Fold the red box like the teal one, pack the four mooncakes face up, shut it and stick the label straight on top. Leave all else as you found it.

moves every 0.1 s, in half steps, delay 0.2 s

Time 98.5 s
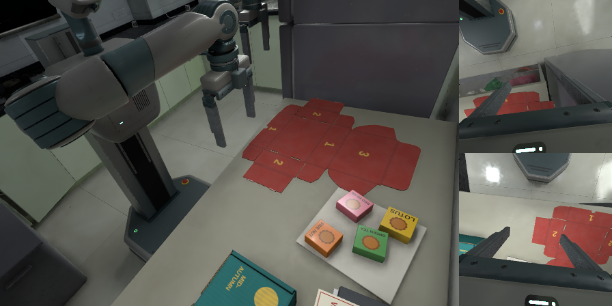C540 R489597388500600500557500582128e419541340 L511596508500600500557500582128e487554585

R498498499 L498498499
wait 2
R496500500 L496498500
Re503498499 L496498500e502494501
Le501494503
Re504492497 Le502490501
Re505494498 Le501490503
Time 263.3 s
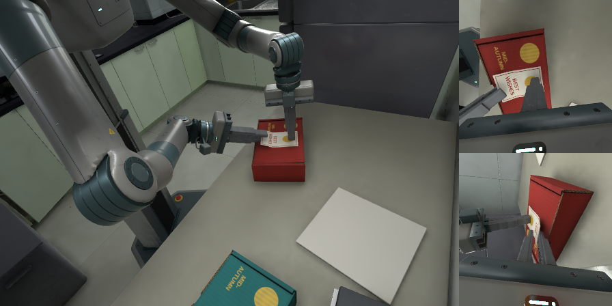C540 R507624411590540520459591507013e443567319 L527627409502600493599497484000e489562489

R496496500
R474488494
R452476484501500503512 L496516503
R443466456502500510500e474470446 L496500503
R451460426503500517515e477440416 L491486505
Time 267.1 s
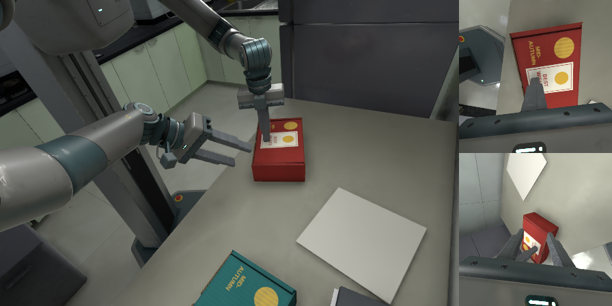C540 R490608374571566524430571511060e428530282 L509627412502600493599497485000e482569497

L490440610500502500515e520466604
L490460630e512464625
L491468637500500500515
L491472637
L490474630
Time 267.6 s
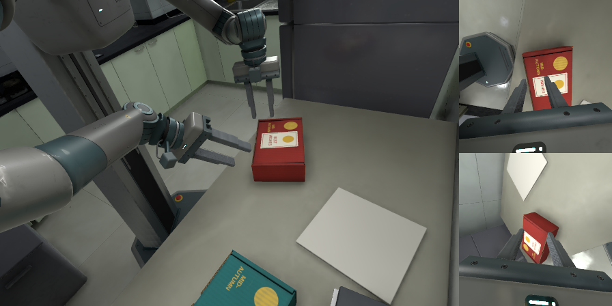C540 R490607374571566524430571511060e427529282 L508613424503600492599496484045e485564513

L493480596501500503500
hold
hold
hold
hold
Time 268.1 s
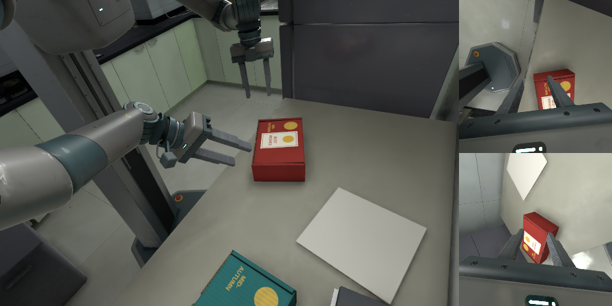C540 R490607374571566523430571511060e427529282 L507608450503600492599496484060e482559534

hold
hold
hold
hold
hold
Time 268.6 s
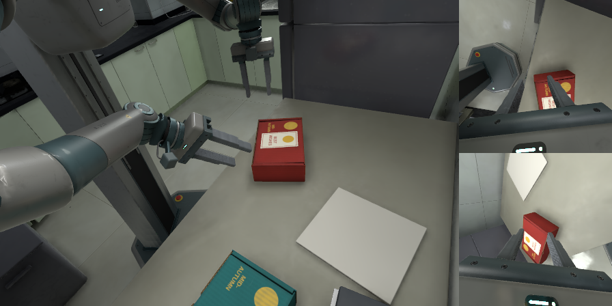C540 R490608374571566524430571511060e427529282 L507608450502600493599497484060e482559535

hold
hold
hold
hold
hold
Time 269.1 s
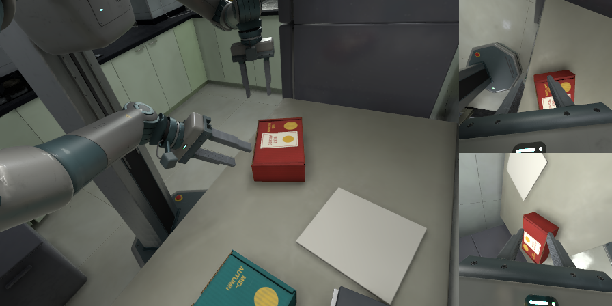C540 R490608374571566523430571511060e427529282 L507608450502600493599497484060e482559535

hold
hold
hold
hold
hold
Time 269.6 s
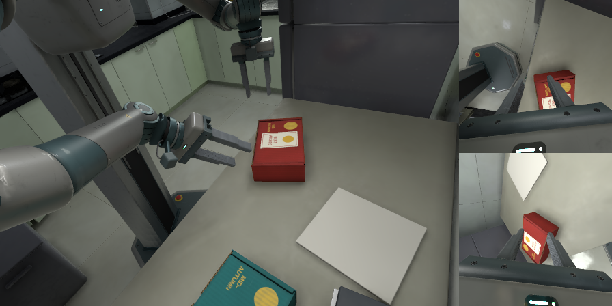C540 R490608374571566523430571511060e427529282 L507608450502600493599497484060e482559535

done
